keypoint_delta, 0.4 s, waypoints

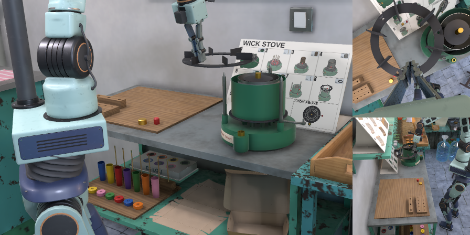R 63 287 1496, 18 97 17, 65 1 -76, 3. Base. Camera 1408, -2 31 95, 100 5 0

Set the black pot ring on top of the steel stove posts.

R573491405512500491502500495 B500500500
